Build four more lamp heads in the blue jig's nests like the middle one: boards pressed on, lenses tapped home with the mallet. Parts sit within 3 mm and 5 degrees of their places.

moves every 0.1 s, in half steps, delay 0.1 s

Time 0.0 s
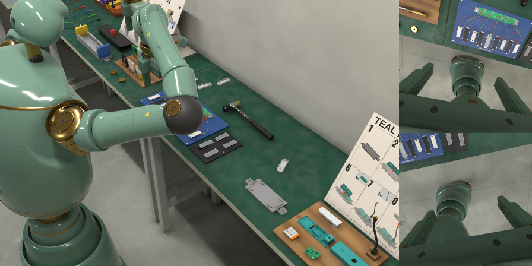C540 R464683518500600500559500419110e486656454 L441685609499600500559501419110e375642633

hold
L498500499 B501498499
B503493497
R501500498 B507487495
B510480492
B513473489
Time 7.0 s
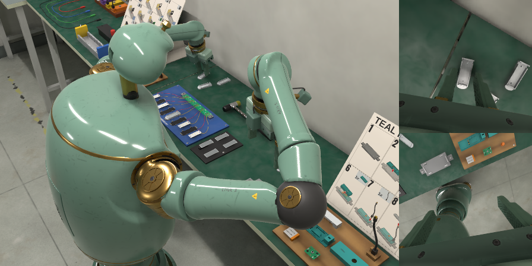C540 R532683453500600500541500409110e540656386 L494762667513598515574500433030e437691609

L499504502501500498488e502494501
hold
hold
hold
L498496499
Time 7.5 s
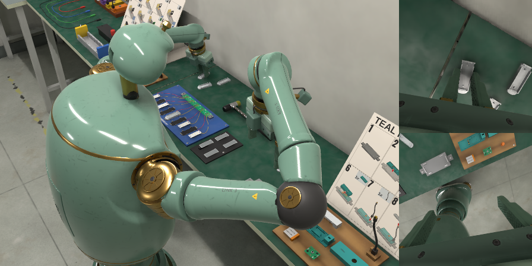C540 R532683453500600500541500409110e540656386 L495763667514598515574500433021e438690609

L498482499
L498464496
L487450484
L472446470500502500500
L449458447499508502500
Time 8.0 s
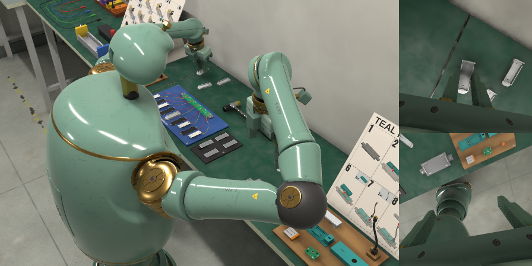C540 R532683453500600500541500409110e540656386 L493756665514598516574500433021e433687610

L430472425499512502500
L415486408497514501500
L410496400497516501500
L408500396497516501500
L410502397497516501500
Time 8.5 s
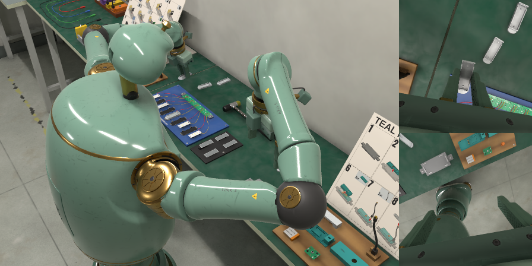C540 R532683453500600500541500409110e540656386 L471750641516598515565501424021e397684605

L410502400497516501500
L413504404499516502500e404502441
L427510418499512502500
L444520436
L467528463
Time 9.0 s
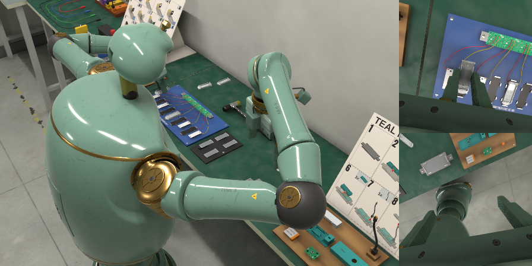C540 R532683452500600500541500409110e540656386 L452752619517598513557501418021e375683591

L486530486497502501500
L497520498
hold
hold
hold
L497510498
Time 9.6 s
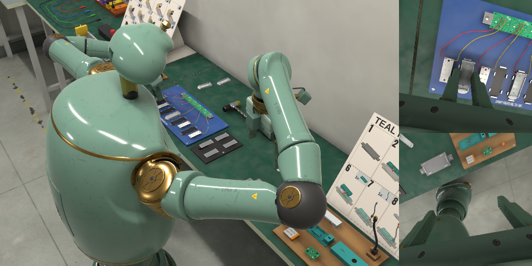C540 R532683452500600500541500409110e540656386 L450756617517598511556500417021e374683591

L495518497
L497518498
L500510500
L500506500
L500506500
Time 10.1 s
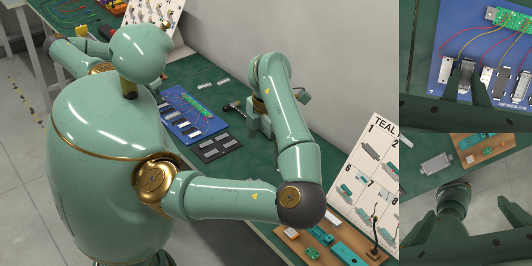C540 R532683452500600500541500409110e540656386 L449760617517598511556500417021e375683591

hold
L500502500
hold
L500500500500502500510
L498500499500502500504
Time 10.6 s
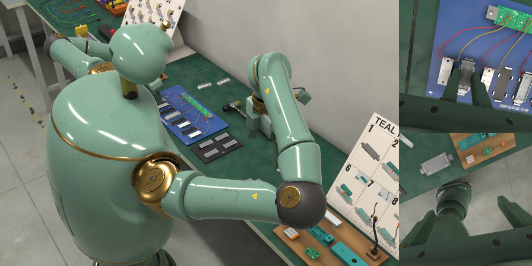C540 R532683452500600500541500409110e540656386 L449761617517598511556500417021e375683591

Le495506497
hold
L500496500
L500482500
L503466502
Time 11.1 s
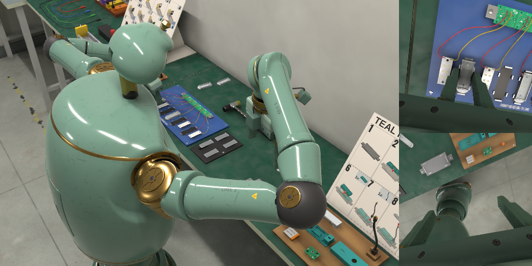C540 R532683452500600500541500409110e540656385 L449760617517598511555500417025e374684591

L519456510
L539454524498502503511
L569466541496506507500
L591480555492508512500
L605492562493510514500
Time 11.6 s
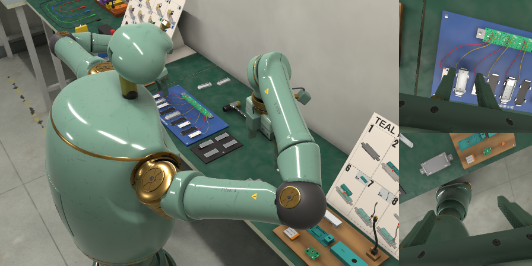C540 R532683452500600500541500409110e540656385 L460751624514599508553499415036e388683600

L610496566493510514500
L610498566494510513500
L605500562494510513500e647502528
L589504554498508511500
L569508544500504507500
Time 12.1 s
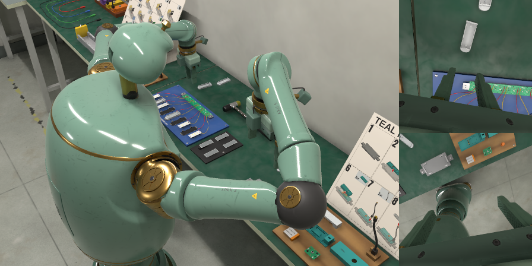C540 R532683453500600500541500409110e540656386 L485751639503600500546499411036e418684610

L540520527501502503500
L516524513
L503516507
L499506502
hold
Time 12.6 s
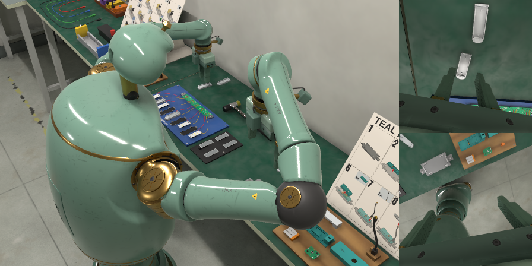C540 R532683453500600500541500409110e540656386 L495755645500600499544499410036e434686610

hold
hold
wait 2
L497498501
hold
hold
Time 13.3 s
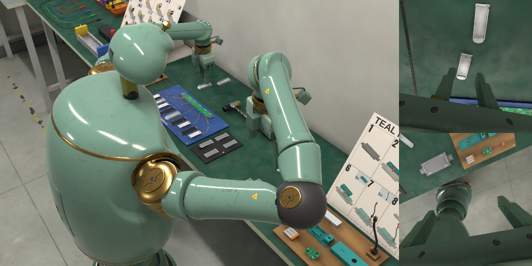C540 R532683453500600500541500409110e540656386 L495755645500600500544500410036e433686610

L499500502
hold
L499508502
L496524502
L495536504
L496540502
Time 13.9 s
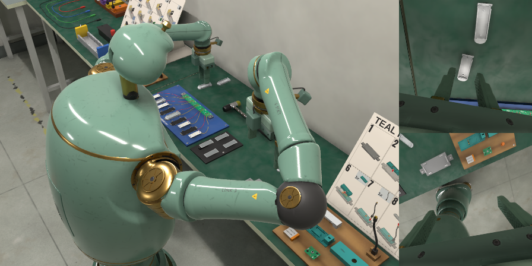C540 R532683452500600500541500409110e540656386 L495758646500600500544500410036e434688610

L500528500
L501514498
L500502500500500500482
hold
L498498499
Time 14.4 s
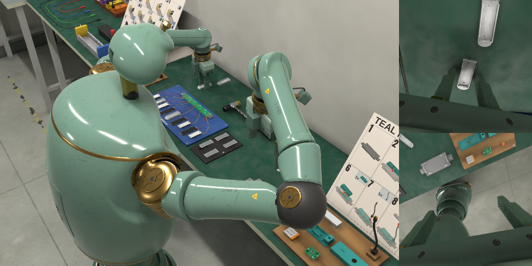C540 R532683452500600500541500409110e540656386 L495763646500600500544500410020e435689610

hold
L498490499
L498476499500500500497
L494460494
L488448485
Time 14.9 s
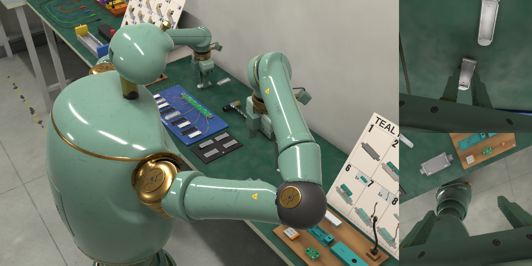C540 R532683453500600500541500409110e540656386 L494760646500600500544500410021e433688610

L472450467500498500500
L454460446500496500500
L439474426500494500500
L429488412497492501500
L420496404497490501500
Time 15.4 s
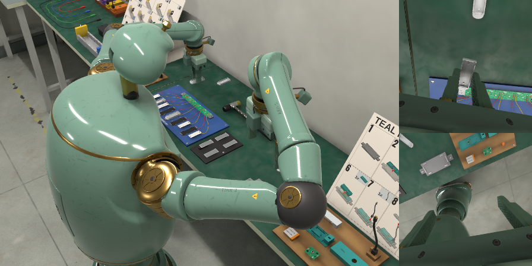C540 R532683453500600500541500409110e540656386 L484750633501600501547501412021e413684609

L417500401497490501500
L419502401496490502500
L422504405496490502500
L433514417499492502500
L450528438
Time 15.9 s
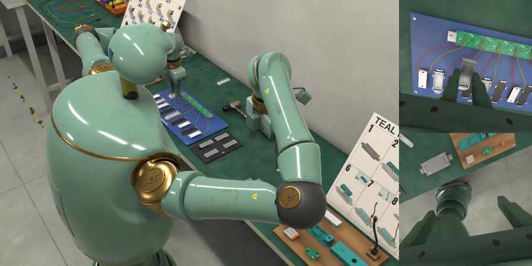C540 R532683452500600500541500409110e540656386 L464751609500600501555500416021e391683602

L469536463497498501500e478504490
L487534484e492506497
L496524495e499506502
hold
L498502499
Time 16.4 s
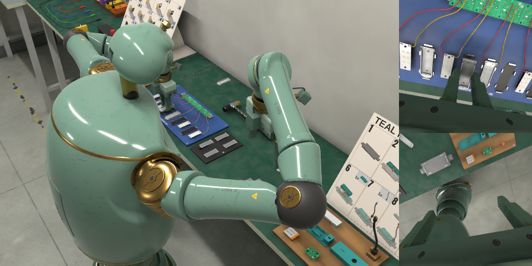C540 R532683453500600500541500409110e540656386 L458758602500600500556500417021e389684601

hold
hold
L500506500
L502510501
L502510501
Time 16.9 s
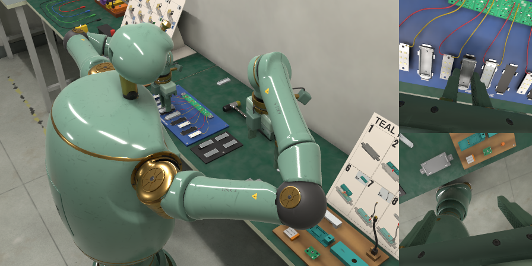C540 R532683452500600500541500409110e540656386 L458759602500600500556500417021e389684601

L500508500
L500508500
L500506500
hold
L498502499
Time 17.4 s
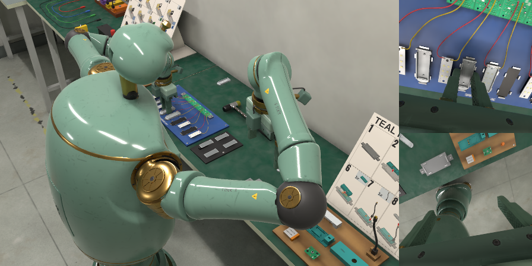C540 R532683452500600500541500409110e540656386 L459761602500600500556500417021e390684601

hold
L498500499500500500510
L500500500500500500504
L500498500
L500484500
L502468501
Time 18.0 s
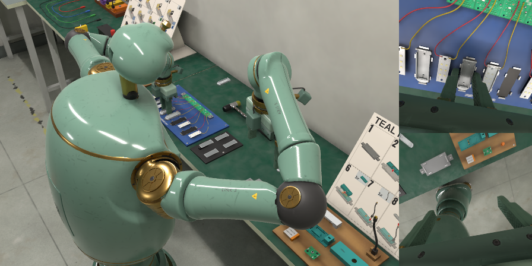C540 R532683453500600500541500409110e540656386 L458761602500600500556500417025e389684601

L512456511
L527452525500500500505
L551462546502500497500
L573476563504498493500
L586488576506498492500
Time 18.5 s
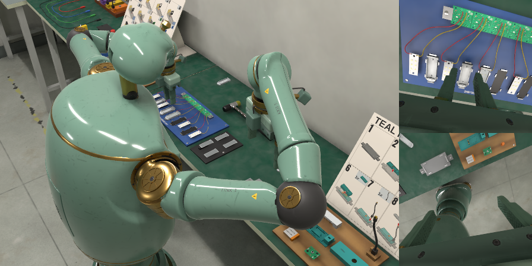C540 R532683452500600500541500409110e540656386 L464752607501600500556500417030e393683603

L593494584508498491500
L597498586508500491500
L598498584508500488500e590500519
L597500586508498488500e594498514
L597498586509498489500
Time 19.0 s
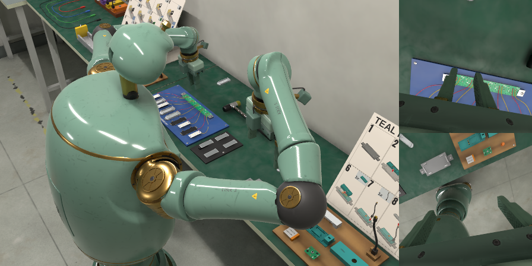C540 R532683453500600500541500409110e540656386 L488750628508600505557499418030e414684610

L595498585509498489500
L589500579509498489500
L574504566
L557510552505500496500
L532520531
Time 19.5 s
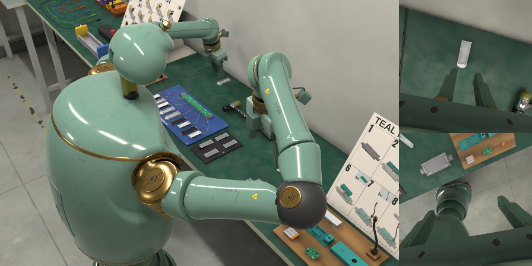C540 R532683453500600500541500409110e540656386 L513751650516598510558499418030e444686608

L512524515504500498500
L501516506
hold
hold
hold
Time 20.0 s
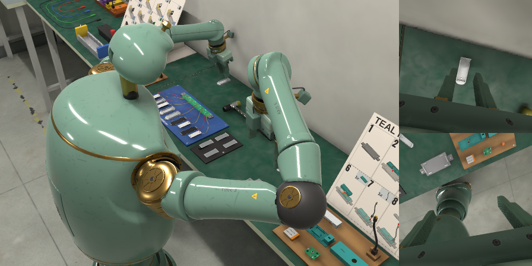C540 R532683453500600500541500409110e540656386 L516755653517598512558500418030e447688607

L498508503
L497518505
L498530503
L496534502
L497530501
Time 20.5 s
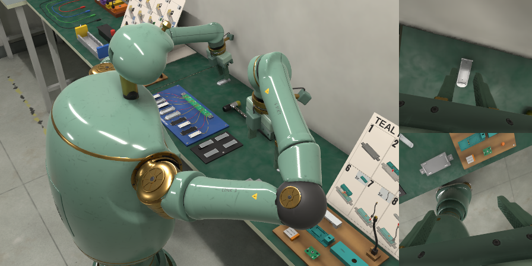C540 R532683453500600500541500409110e540656386 L516759654517598512558500418030e448691607

L497522501
L500510500
hold
hold
L500498500500500500488
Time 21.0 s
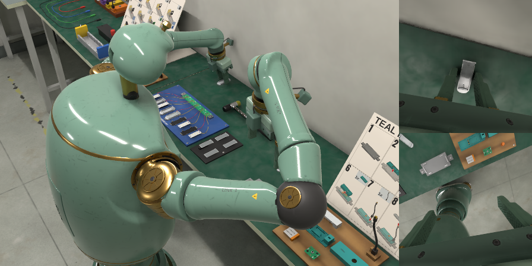C540 R532683452500600500541500409110e540656386 L515763654517598512558500418030e449693607

hold
hold
L498500499
L498496499500500500497
L498480499
L498460499
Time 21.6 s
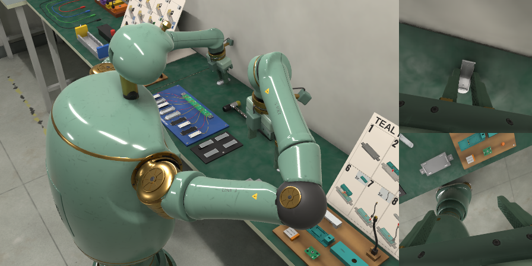C540 R532683453500600500541500409110e540656386 L515763654517598512558500418021e448692607

L498436499e491466506
L500422500
L498432499
L498454499
L500476500
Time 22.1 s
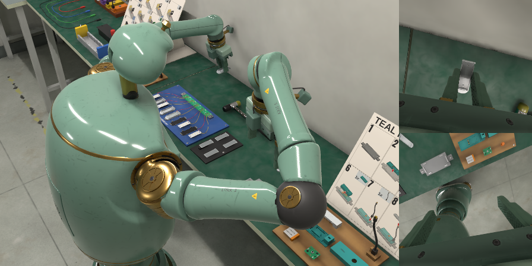C540 R532683452500600500541500409110e540656386 L515748654517598512558500418021e446685608

hold
hold
hold
B499497500
B494491500
B487482500
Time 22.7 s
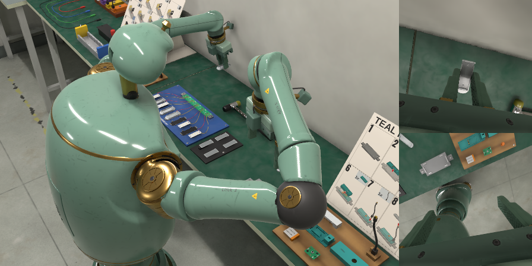C540 R532683452500600500541500409110e539656384 L516746653517598512558500418021e446684606

B481473499
B476465499
B473461499
L498498499 B472460499
B474462499
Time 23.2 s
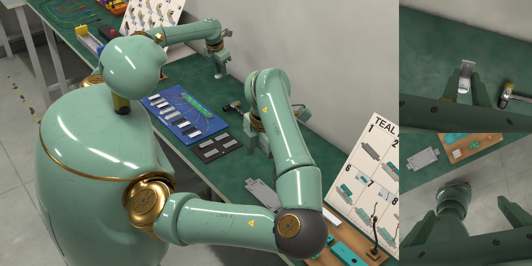C540 R529683434500600500540500408110e536656367 L513745636517598512557500418021e443684590

B477467499
B482474500
B488483500
hold
hold
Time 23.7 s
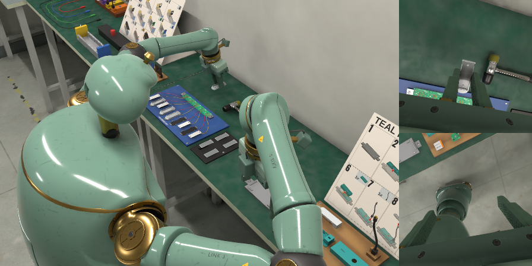C540 R525683415500600500540500408110e532656348 L509745616517598512557500418021e440684571

hold
hold
hold
hold
hold
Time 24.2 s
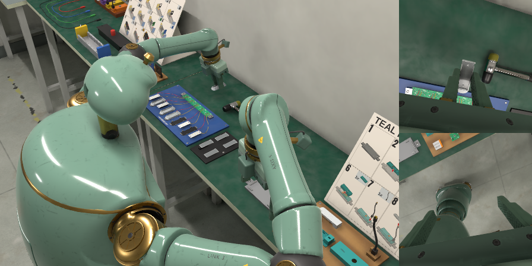C540 R525683415500600500540500408110e532656348 L509745617517598512557500418021e440684571

L486502488
L471502476
L444504458
L423508442
L406512428497502501500
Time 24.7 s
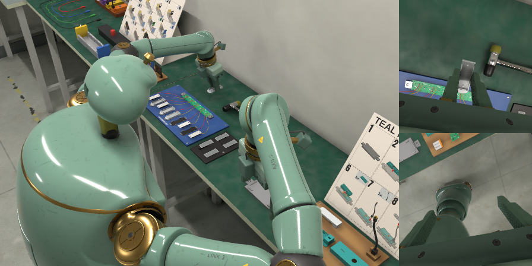C540 R525683415500600500540500408110e532656348 L501746611517598513558501418021e424684574

L399514421
L397514420497502501500
L402516423
L417522433497502501500
L438528449
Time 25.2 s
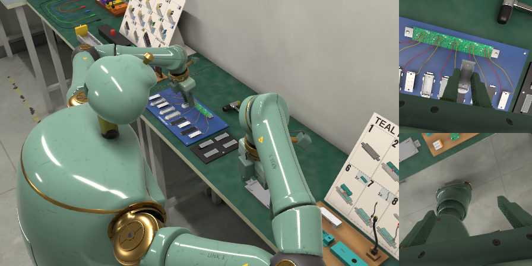C540 R525683415500600500540500408110e532656348 L479749593518598513557500418021e399684571

L464532471
L483530489
L495520497
hold
hold
